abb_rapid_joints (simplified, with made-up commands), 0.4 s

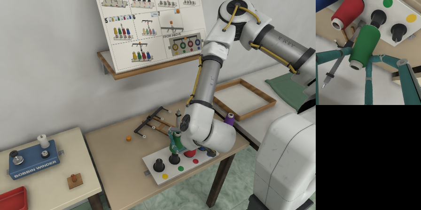R joints 111 -10 -114 126 -121 90 -129, 386 82 170, 68 -1 -73, 1 100 0, 24, tips 0 -45 199, 4 4 199, -3 3 199. Torso joints 347. Camera -61 409 787, 68 -38 -63, -48 -88 2
MoveAbsJ [111.0,-9.6,-114.2,126.2,-120.6,89.9,-128.6], v10, fine, tool0;
g_MoveTo 23.9;
Set_thumb [0.0,-44.9,198.8];
Set_index [4.1,3.8,198.6];
Set_middle [-3.4,3.2,198.6];
Set_torso [347.4];

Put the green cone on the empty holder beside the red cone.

MoveAbsJ [110.5,-9.5,-115.0,126.5,-122.0,89.1,-128.4], v20, fine, tool0;
g_MoveTo 34.1;
Set_thumb [0.0,-23.7,196.0];
Set_index [-19.8,-11.6,186.3];
Set_middle [20.2,-12.1,186.2];
